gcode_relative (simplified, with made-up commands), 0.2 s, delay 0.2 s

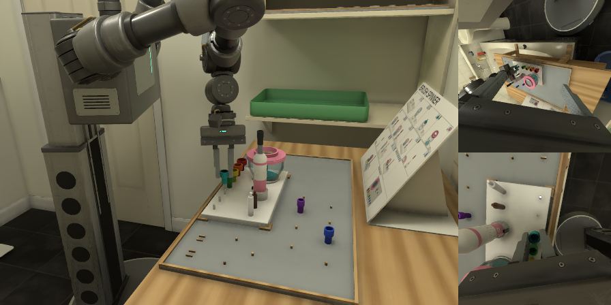R 378 -256 84, 2 -26 -97, -100 -8 0, 21. L 340 136 331, -6 -60 -80, 51 67 -53, 110. Base. Camera 420 -1072 440, -3 94 -35, 100 3 -2

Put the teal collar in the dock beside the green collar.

T1 G91 G1 X-0.3 Y0.1 Z-6.4 A0.0 B0.0 C0.0 S14.1
